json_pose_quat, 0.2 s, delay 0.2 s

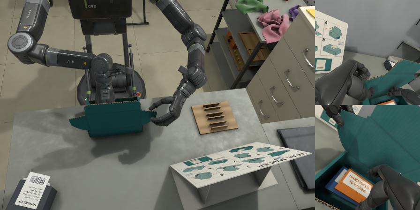R 557 1 878, 0 0 -100, 100 -3 0, 96, tips 15 -9 124, 21 102 125, 4 102 125, -12 102 122, -28 101 104. L 635 164 971, -1 -88 -47, -100 1 0, 33, tips 15 -23 125, 21 -71 125, 4 -71 125, -13 -72 121, -28 -74 110. Base. Camera 1074 31 1800, -49 16 -86, 16 98 9
{"right": {"position": [0.557, 0.001, 0.878], "rotation": [0.001, -0.718, -0.696, 0.000], "gripper": 0.096, "thumb": [0.015, -0.009, 0.124], "index": [0.021, 0.102, 0.125], "middle": [0.004, 0.102, 0.125], "ring": [-0.012, 0.102, 0.122], "little": [-0.028, 0.101, 0.104]}, "left": {"position": [0.635, 0.164, 0.971], "rotation": [0.366, 0.601, -0.611, 0.363], "gripper": 0.033, "thumb": [0.015, -0.023, 0.125], "index": [0.021, -0.071, 0.125], "middle": [0.004, -0.071, 0.125], "ring": [-0.013, -0.072, 0.121], "little": [-0.028, -0.074, 0.110]}, "base": [0.000, 0.000, 0.000]}

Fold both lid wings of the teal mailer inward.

{"right": {"position": [0.550, 0.007, 0.945], "rotation": [-0.063, -0.698, -0.710, -0.072], "little": [-0.029, 0.101, 0.103]}, "left": {"position": [0.634, 0.164, 0.971], "gripper": 0.014, "thumb": [0.015, -0.034, 0.125], "index": [0.021, -0.062, 0.125], "middle": [0.004, -0.062, 0.125], "ring": [-0.013, -0.062, 0.122], "little": [-0.028, -0.066, 0.110]}}
